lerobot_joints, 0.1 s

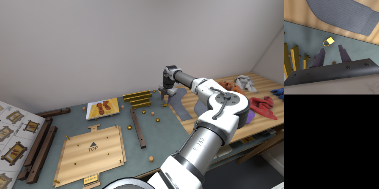R joints 72 106 -106 77 -70 80 63, 731 -346 918, -2 1 -100, -89 -46 2, 44. Torso joints 628. Base. Camera 251 -25 1430, 74 -23 -64, -30 -96 0
{"j1.pos": 72.1, "j2.pos": 106.0, "j3.pos": -105.5, "j4.pos": 77.3, "j5.pos": -70.2, "j6.pos": 80.3, "j7.pos": 63.4, "grip.pos": 40, "t1.pos": 628.2, "forward.pos": 0.0, "left.pos": 0.0, "turn_left.pos": 0.0}

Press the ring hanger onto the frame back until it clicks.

{"j1.pos": 71.6, "j2.pos": 106.6, "j3.pos": -107.4, "j4.pos": 77.0, "j5.pos": -69.4, "j6.pos": 78.4, "j7.pos": 79.9, "grip.pos": 40, "t1.pos": 628.2, "forward.pos": 0.0, "left.pos": 0.0, "turn_left.pos": 0.0}
